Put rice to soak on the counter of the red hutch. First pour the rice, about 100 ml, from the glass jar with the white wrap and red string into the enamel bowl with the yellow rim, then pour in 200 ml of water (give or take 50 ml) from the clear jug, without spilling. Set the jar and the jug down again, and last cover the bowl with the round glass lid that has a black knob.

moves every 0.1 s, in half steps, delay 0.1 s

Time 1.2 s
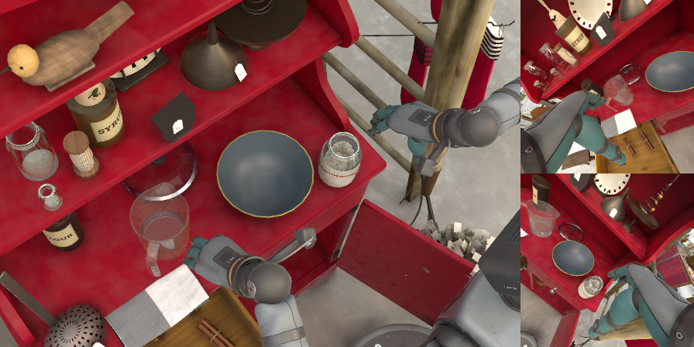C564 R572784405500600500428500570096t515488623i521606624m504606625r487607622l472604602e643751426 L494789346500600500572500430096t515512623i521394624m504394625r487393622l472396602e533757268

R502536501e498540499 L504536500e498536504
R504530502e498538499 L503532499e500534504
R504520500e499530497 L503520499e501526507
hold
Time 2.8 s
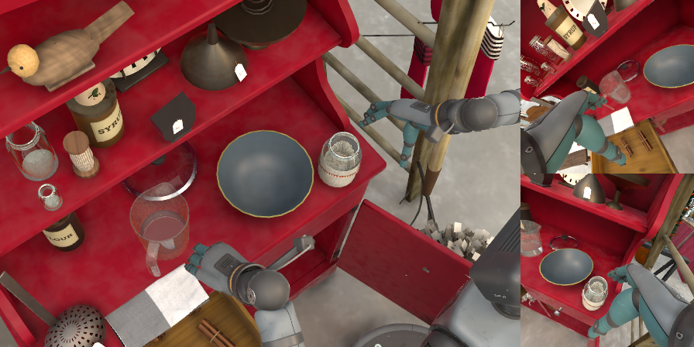C564 R572809424465591478438496578096t515488623i521606624m504606625r487607622l472604602e664783433 L494797347500600500572500430096t515512623i521394624m504394625r487393622l472396602e533767268

R496582556470518541500
R492580545472518538500
R490570535476516533500
R491554524482514525500
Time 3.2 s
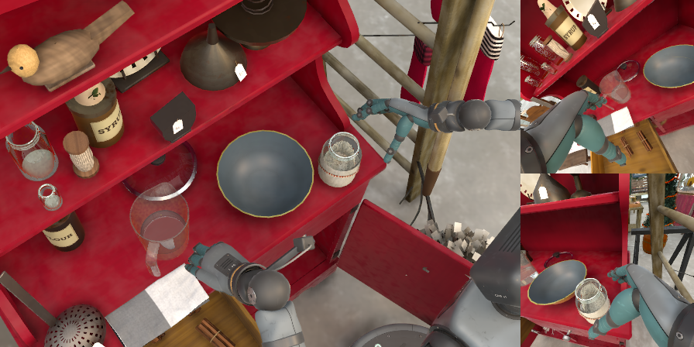C564 R569826435438570465450498586096t515488623i521606624m504606625r487607622l472604602e679797429 L494797347500600500572500430096t515512623i521394624m504394625r487393622l472396602e533767268

R495530511489508515500
hold
hold
hold
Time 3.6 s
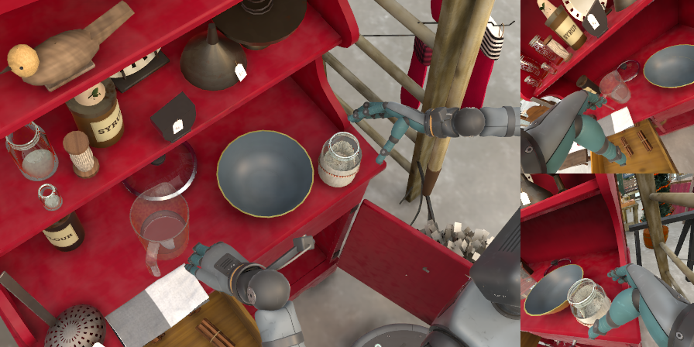C564 R568831438430562464454500589096t515488623i521606624m504606625r487607622l472604602e680800428 L494797347500600500572500430096t515512623i521394624m504394625r487393622l472396602e533767268

hold
hold
R503498499
hold
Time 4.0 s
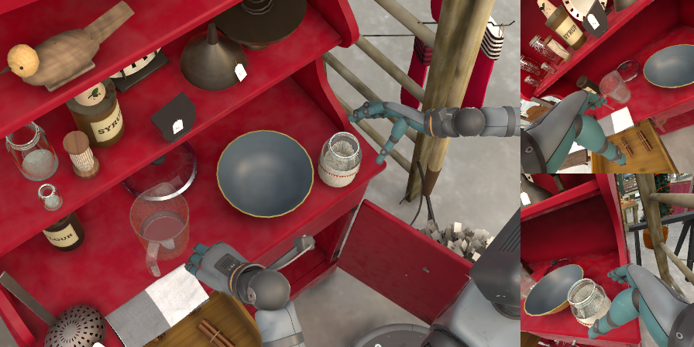C564 R568831438430562464454500589096t515488623i521606624m504606625r487607622l472604602e680800428 L494797347500600500572500430096t515512623i521394624m504394625r487393622l472396602e533767268

hold
hold
R497504497t500501500i500499500r500497500l500498501
R492510494t500510503i500495502m500497501
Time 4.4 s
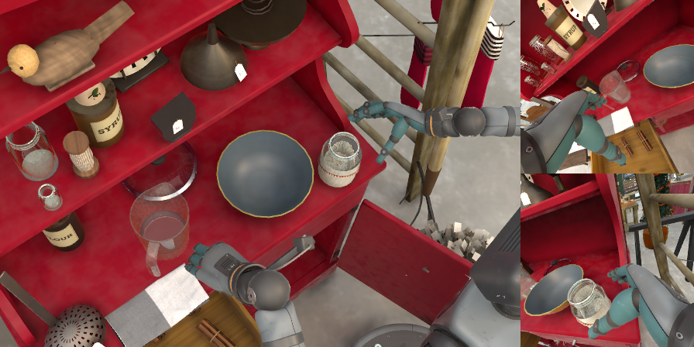C564 R568831438430562464454500589096t515488623i521606624m504606625r487607622l472604602e680800428 L494797347500600500572500430096t515512623i521394624m504394625r487393622l472396602e533767268

R483518490t500502501i500499501m500498500r500498500l500499501
R477524487i500499501m500497500r500499500
R474530486
R474532486t500499500l500499500e464506516
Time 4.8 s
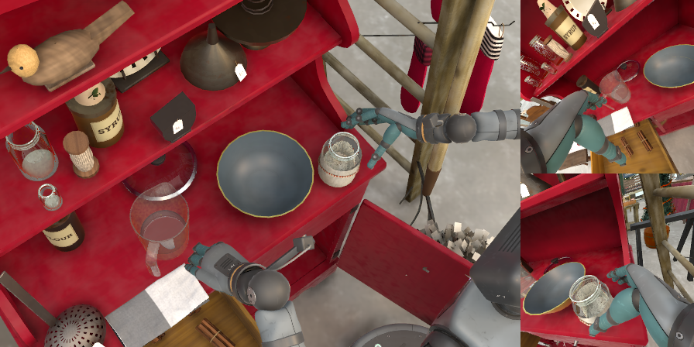C564 R564835435430562464454500589096t515491624i521603625m504603626r488604622l472602603e677801430 L494797347500600500572500430096t515512623i521394624m504394625r487393622l472396602e533767268

R474530486e465508514
R477526487
R482522487
R485516489
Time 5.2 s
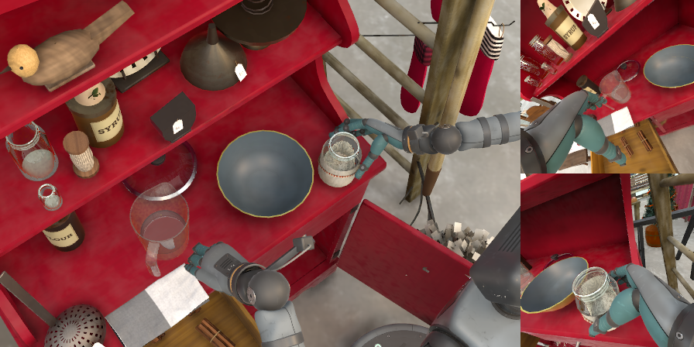C564 R558842433430562464454500589096t515491624i521603625m504603625r488603622l473599605e670803433 L494797347500600500572500430096t515512623i521394624m504394625r487393622l472396602e533767268

R494510495
hold
hold
R503498499
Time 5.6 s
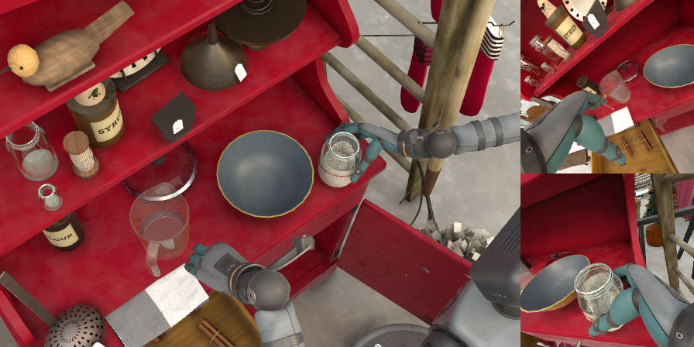C564 R556844432430562464454500589096t515491624i521603625m504603625r488603622l473599605e667805433 L494797347500600500572500430096t515512623i521394624m504394625r487393622l472396602e533767268

hold
hold
Rt500506500i500494500m500495500r500495500l500494503
hold
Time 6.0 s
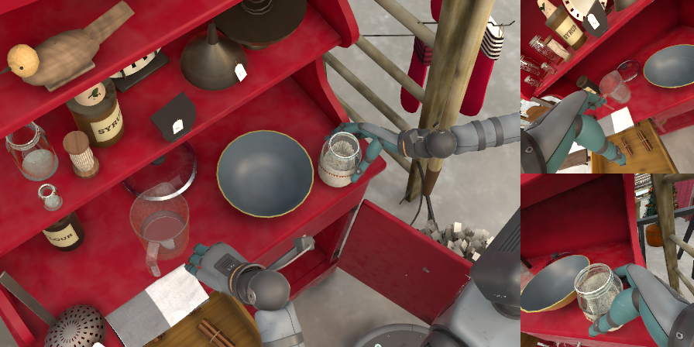C564 R556844432430562464454500589096t515491624i521602625m504603625r488603622l473598605e667805433 L494797347500600500572500430096t515512623i521394624m504394625r487393622l472396602e533767268

Rt500505500i500495500r500495500l500495502
Rt500499500i500495500m500495500r500495500l500495502
Ri500494500m500495500r500495500l500495501
Ri500499500m500495500r500495500l499496500
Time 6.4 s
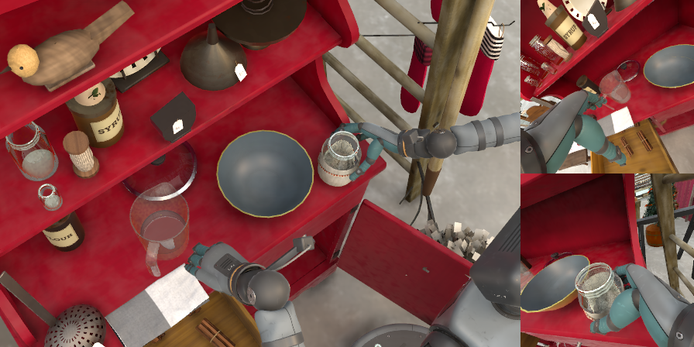C564 R556844432430562464454500589086t515495624i521595625m504596625r488596622l473589609e667805433 L494797347500600500572500430096t515512623i521394624m504394625r487393622l472396602e533767268

Ri500502500m500495500r500495500l500497500
Rm500495500r500495500l500496500
Rm500495500r500495500l500495500
Rt500510502i500495501m500498500r500498500l500505500
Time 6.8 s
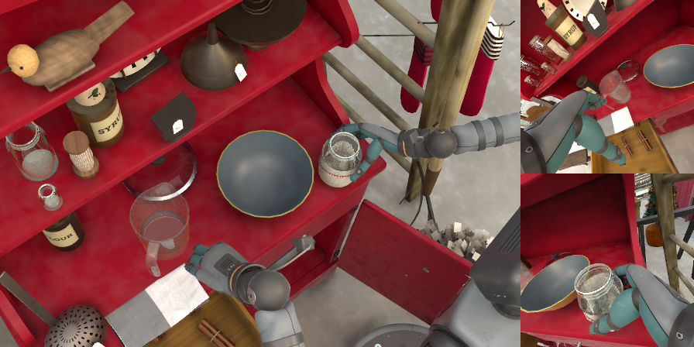C564 R556844432430562464454500589085t515493624i521596625m504591625r488590622l473584609e667805433 L494797347500600500572500430096t515512623i521394624m504394625r487393622l472396602e533767268

Rt500527502i500486501m500495499r500499500
Rt501543499i499478500m500491499
Rt501545497i499477500m500487499r500493500
hold
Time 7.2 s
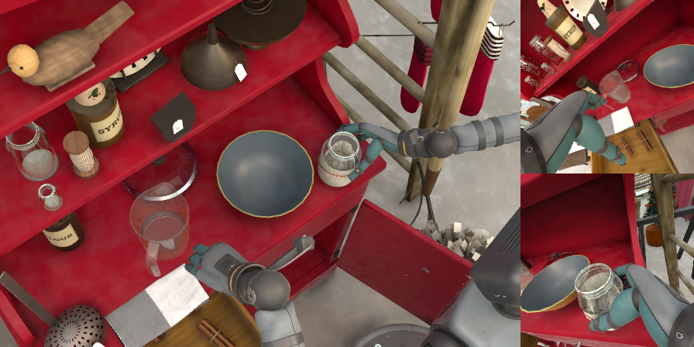C564 R556844432430562464454500589080t517498625i521594626m504592625r488590622l473589609e667805433 L494797347500600500572500430096t515512623i521394624m504394625r487393622l472396602e533767268

Ri500476500
Rt499542497
Rt498542496
hold
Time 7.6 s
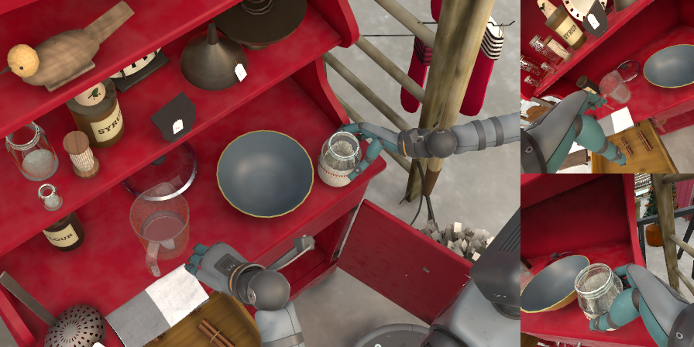C564 R556844432430562464454500589079t517498625i521593626m504591625r487589622l473589609e667805433 L494797347500600500572500430096t515512623i521394624m504394625r487393622l472396602e533767268

hold
hold
R501496498
R501488498t497542496r501493500
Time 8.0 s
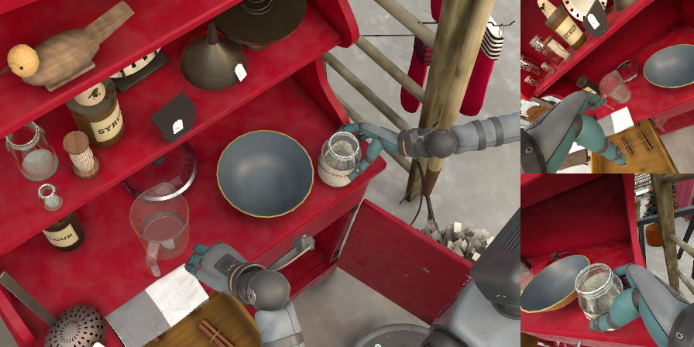C564 R556844432430562464454500589079t517498625i521593626m504591625r487589622l473589609e667805433 L494797347500600500572500430096t515512623i521394624m504394625r487393622l472396602e533767268

R501474498
R502458501t496538496i500477499m501486498r501492500l500501500
R501438498500500500500 L503498499
R502426496
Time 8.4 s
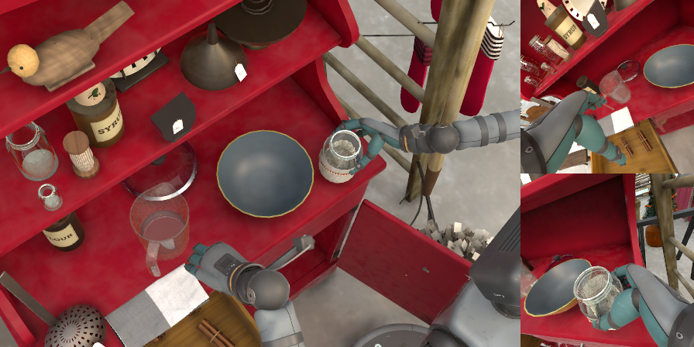C564 R556837432430562464454501589073t513503625i521591626m504591626r488589622l473589609e668803433 L494797347500600500572500430096t515512623i521394624m504394625r487393622l472396602e533767268

R497422488494504499500t501538496
R492422479484512497500
R486422463474518495500
R483420450466524493500e447456511
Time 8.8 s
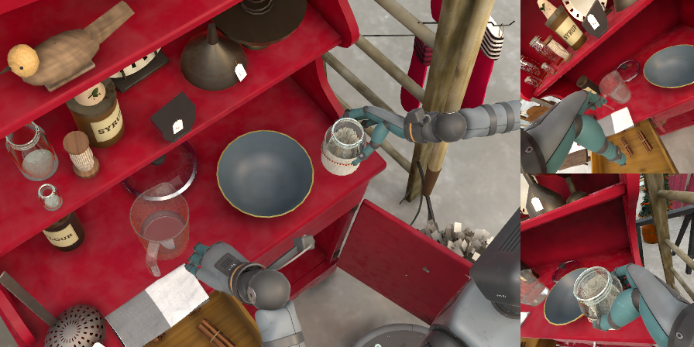C564 R555821429430561463460509591073t513502625i521591626m504591626r488589622l473589609e666797434 L494797347500600500572500430096t515512623i521394624m504394625r487393622l472396602e534767268

R480418442460528490500t503538496e437442508
R479418440457530489500
R478422439454530490500
R477428441454530490500
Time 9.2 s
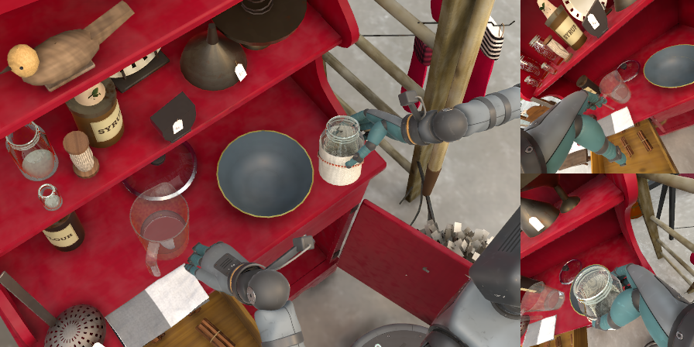C564 R550803416426555461482540590073t514503625i521591626m504590626r488589622l473589609e653785435 L494797347500600500572500430096t515512623i521394624m504394625r487393622l472396602e534767268

R469448448454530490500
R457476456454530490500
R442508469454530490500
R430540481456530491500
